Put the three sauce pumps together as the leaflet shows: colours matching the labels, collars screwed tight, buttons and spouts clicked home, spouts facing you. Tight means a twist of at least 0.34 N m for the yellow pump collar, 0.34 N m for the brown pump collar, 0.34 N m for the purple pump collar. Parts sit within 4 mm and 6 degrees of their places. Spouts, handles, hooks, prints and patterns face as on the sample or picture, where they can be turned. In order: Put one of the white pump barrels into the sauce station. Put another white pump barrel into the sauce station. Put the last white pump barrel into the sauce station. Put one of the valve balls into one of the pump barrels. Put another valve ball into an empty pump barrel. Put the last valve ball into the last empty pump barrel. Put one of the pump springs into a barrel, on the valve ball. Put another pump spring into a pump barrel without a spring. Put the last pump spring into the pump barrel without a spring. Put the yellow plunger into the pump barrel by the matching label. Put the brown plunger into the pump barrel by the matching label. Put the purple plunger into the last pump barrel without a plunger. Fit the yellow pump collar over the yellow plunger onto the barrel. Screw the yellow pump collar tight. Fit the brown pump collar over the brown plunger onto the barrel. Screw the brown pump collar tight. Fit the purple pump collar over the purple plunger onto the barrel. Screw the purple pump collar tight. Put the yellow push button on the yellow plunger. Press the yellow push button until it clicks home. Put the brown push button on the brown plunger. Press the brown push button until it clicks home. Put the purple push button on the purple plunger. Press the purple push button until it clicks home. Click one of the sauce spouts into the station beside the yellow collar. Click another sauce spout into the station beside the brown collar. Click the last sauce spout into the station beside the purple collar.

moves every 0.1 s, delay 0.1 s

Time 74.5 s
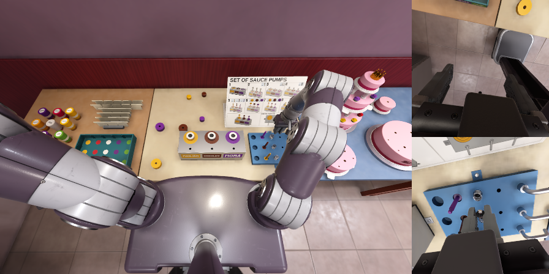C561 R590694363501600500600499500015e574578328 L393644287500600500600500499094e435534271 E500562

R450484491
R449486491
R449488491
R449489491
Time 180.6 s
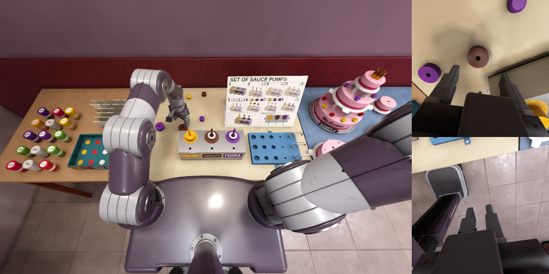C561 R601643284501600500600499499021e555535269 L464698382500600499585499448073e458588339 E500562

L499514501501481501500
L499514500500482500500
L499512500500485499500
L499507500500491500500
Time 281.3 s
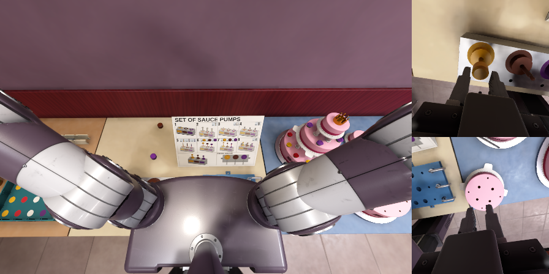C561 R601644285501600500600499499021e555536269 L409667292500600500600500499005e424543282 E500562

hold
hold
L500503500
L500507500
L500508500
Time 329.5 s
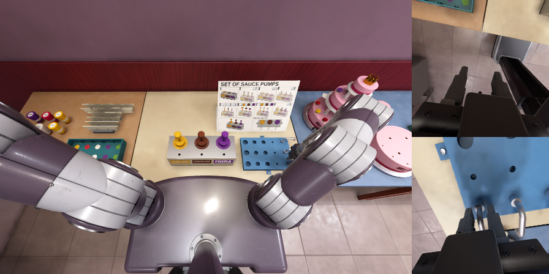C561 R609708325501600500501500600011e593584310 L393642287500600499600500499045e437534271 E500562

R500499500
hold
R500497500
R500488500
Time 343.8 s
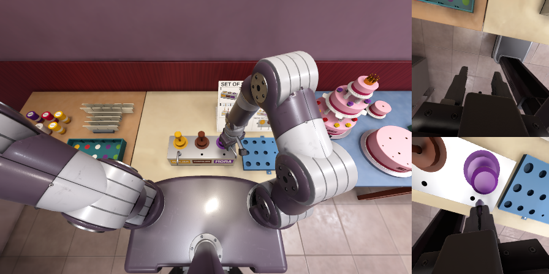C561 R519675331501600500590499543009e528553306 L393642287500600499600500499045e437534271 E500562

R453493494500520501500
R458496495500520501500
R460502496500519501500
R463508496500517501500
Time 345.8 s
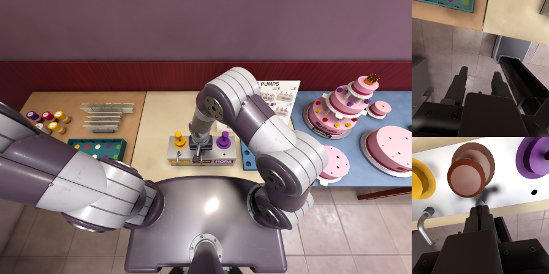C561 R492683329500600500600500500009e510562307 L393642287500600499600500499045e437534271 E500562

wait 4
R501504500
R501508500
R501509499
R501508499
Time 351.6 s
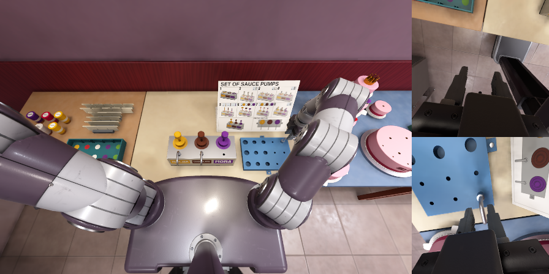C561 R609696357499600499501501600026e585583322 L393642287500600499600500499045e437534270 E500562

hold
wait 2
R499499500
hold
R499499499
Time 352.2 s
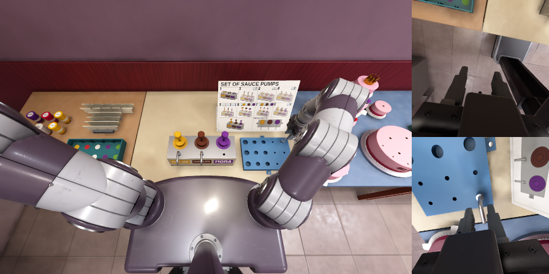C561 R608696357500600500501500600026e585583323 L393642287500600499600500499045e437534271 E500562

hold
hold
R499509499
R499518499
R499523499
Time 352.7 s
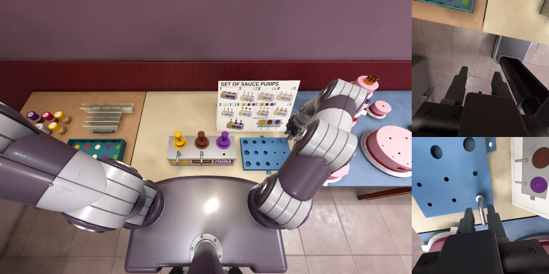C561 R608700357500600499501501600026e585586324 L393642287500600499600500499045e437534271 E500562

R500522500
R500518500
R499512499
R499505499
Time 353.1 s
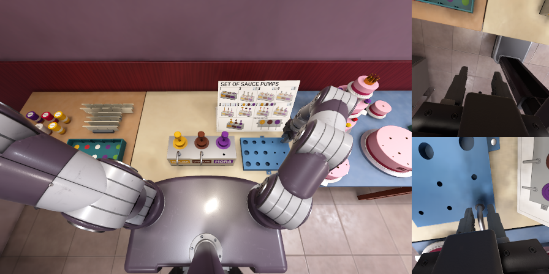C561 R608708357500600499501501600026e586593325 L393642287500600499600500499045e437534271 E500562

hold
R500499499
hold
R500499499501500500475
hold
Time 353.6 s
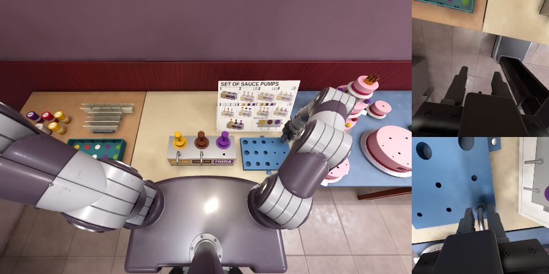C561 R608708357500600500501500600020e586593325 L393642287500600499600500499045e437534271 E500562

R500499500500500500500
hold
R500497499
R500488499
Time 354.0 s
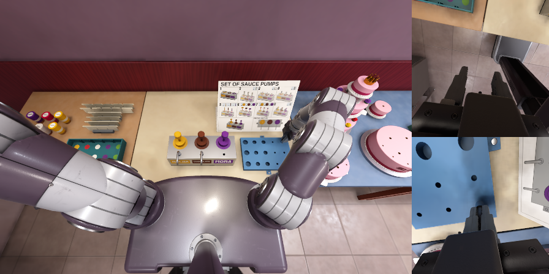C561 R608708357500600500501500600009e586593325 L393642287500600499600500499045e437534271 E500562

R499477499
R495474498500501500500
R489477495500503500500
R480482492500506500500
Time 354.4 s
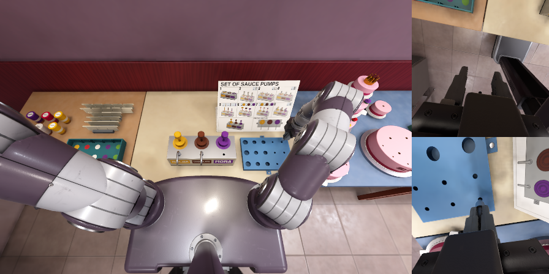C561 R606699357500600500503500600009e584584323 L393642287500600499600500499045e437534271 E500562

R472485490500509500500
R470487490499513500500
R471489489499517501500
R470490489500519501500
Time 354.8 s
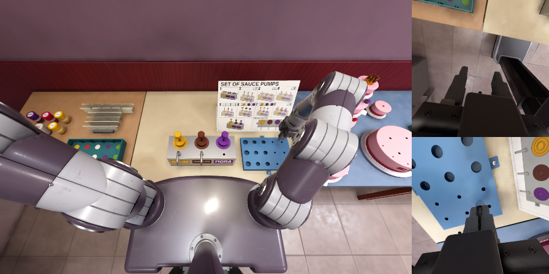C561 R595693353500600500521500598009e577576322 L393642287500600499600500499045e437534271 E500562

R468490489500520500500
R464489487500520500500
R462488486500519500500
R459488485500519501500
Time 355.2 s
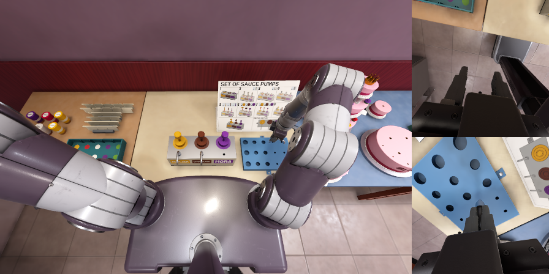C561 R580689348501600501548499588009e568569320 L393642287500600499600500499045e437534271 E500562

R457488485499520501500
R457488485499520501500
R458488485500519501500
R458488485500519501500
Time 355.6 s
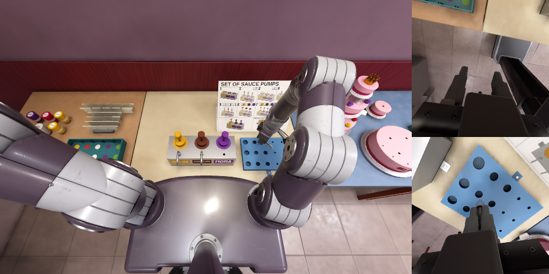C561 R562684342501600500571499571009e556562317 L393642287500600499600500499045e437534271 E500562

R458488485500520501500
R458488486500520501500
R459489486500520501500
R462490487499519501500
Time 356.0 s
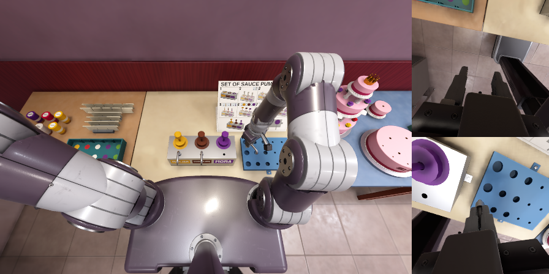C561 R545679337501600501588499548009e545556313 L393642287500600499600500499045e437534271 E500562

R465492488499519501500
R468494489500520501500
R470495490500520500500
R471497490500518500500
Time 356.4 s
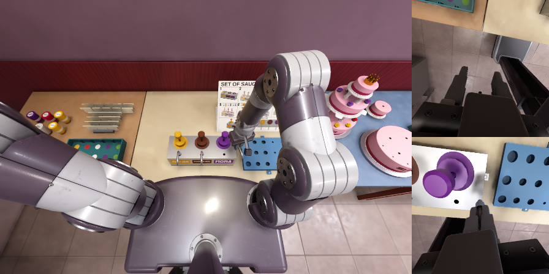C561 R531677332501600500598499521009e535554309 L393642287500600499600500499045e437534271 E500562

R471500491500516501500
R475506492500513501500
R481511494500511501500
R489509497500506501500
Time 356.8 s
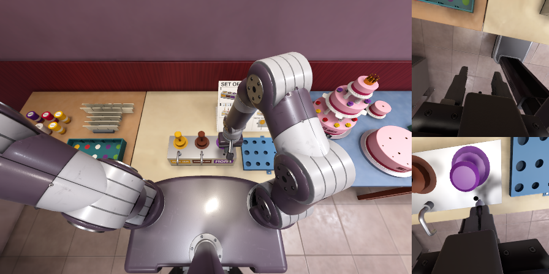C561 R521679329501600500600499501009e528555309 L393642287500600499600500499045e438534271 E500562

hold
hold
hold
hold
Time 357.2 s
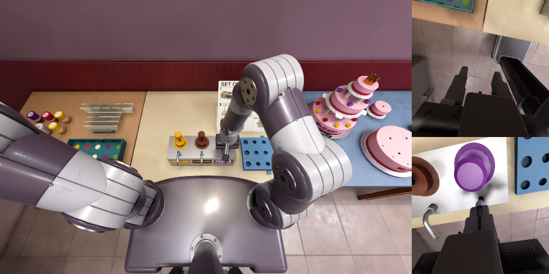C561 R519680328500600500600500499009e527556309 L393642287500600499600500499045e437534271 E500562

hold
R502500500
hold
hold
hold
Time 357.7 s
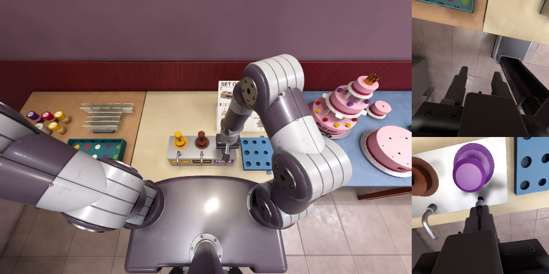C561 R520680329500600500600500500009e527556309 L393642287500600499600500499045e437534271 E500562

R501502500
R501505501
R501507501
R501507500
hold
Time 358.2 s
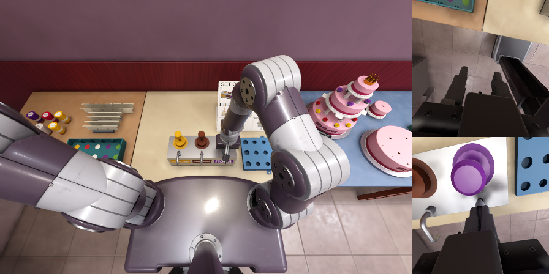C561 R520682329500600500600500500009e527558311 L393642287500600499600500499045e437534271 E500562

R501501499
hold
hold
R501504500
R501508500
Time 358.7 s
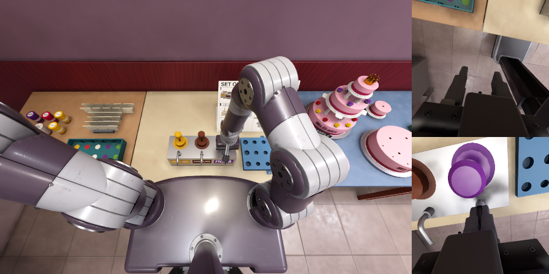C561 R520683329500600500600500500009e527559312 L393642287500600499600500499045e437534271 E500562

R500509500
R500508500
R501508499
R500510499
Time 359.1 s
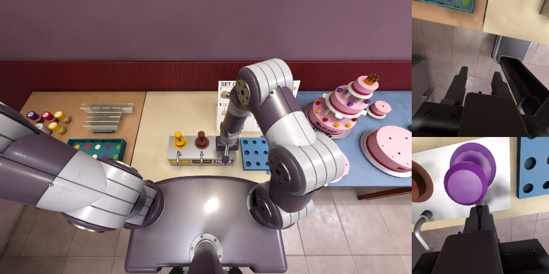C561 R520686329500600500600500500009e526561314 L393642287500600499600500499045e437534271 E500562

hold
hold
hold
R500504499
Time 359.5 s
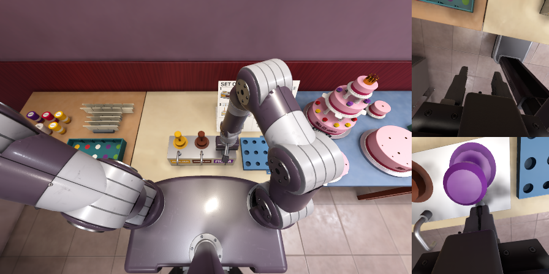C561 R520686330500600500600500500009e526561314 L393642287500600500600500499045e437534271 E500562

R500499499
R500498499
hold
hold
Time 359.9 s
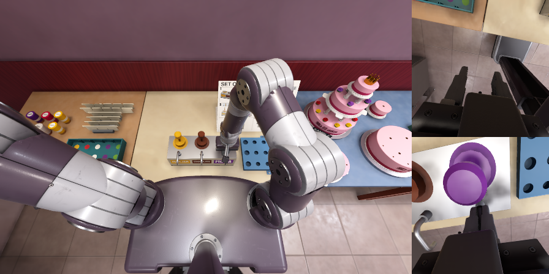C561 R520686329500600500600500500009e526561313 L393642287500600499600500499045e437534270 E500562

hold
R500499499
R500500499500500500514
hold
hold
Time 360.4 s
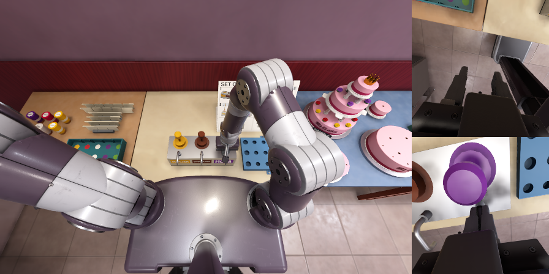C561 R520686329500600500600500500023e526561313 L393642287500600499600500499045e437534271 E500562

hold
R501498499
R501490499
R502480499
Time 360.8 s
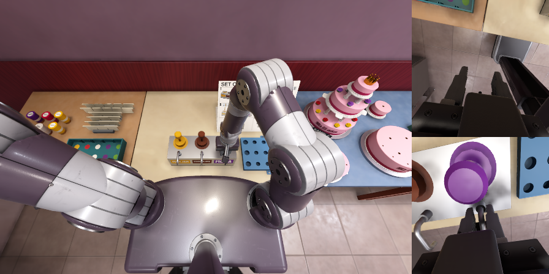C561 R520685329500600500600500500023e526560312 L393642287500600499600500499045e437534271 E500562

R503475500
R508474499
R519474497
R532474496
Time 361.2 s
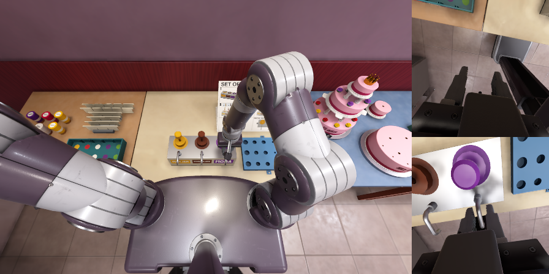C561 R524674328500600500600500500023e532551305 L393642287500600499600500499045e438534271 E500562

R540475495
R543477494
R544479494
R543481494e522488479
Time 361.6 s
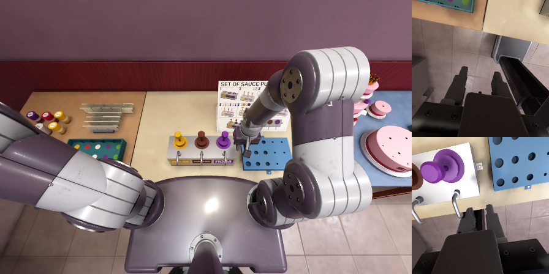C561 R540664326499600500600501500023e543543297 L393642287500600499600500499045e437534271 E500562

R534489495e516494486
R523496497e510498495
R512500499e505500500
R505500500e501500501
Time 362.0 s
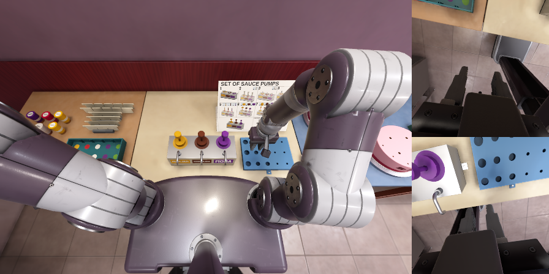C561 R551661325500600500600500500023e547542293 L393642287500600500600500499045e437534271 E500562

Re500500500
R501500500500501500500
hold
hold
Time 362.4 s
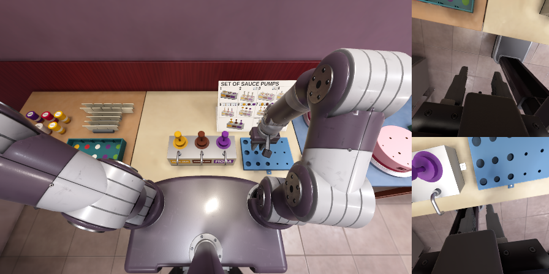C561 R551661325500600500600500499023e548542293 L393642287500600499600500499045e437534271 E500562

hold
hold
hold
hold
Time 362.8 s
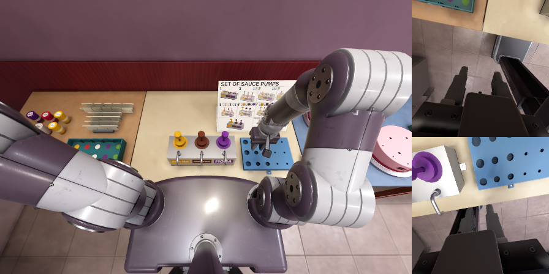C561 R551661325500600500600500499023e548542293 L393642287500600499600500499045e437534271 E500562

hold
hold
hold
hold
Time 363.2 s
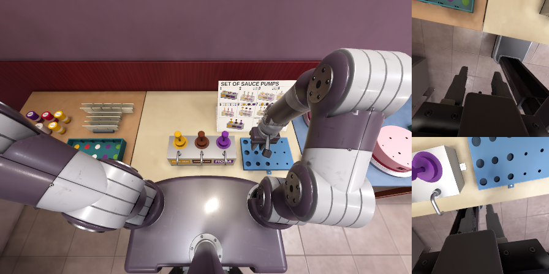C561 R551661325500600500600500499023e548542293 L393642287500600499600500499045e437534271 E500562

done
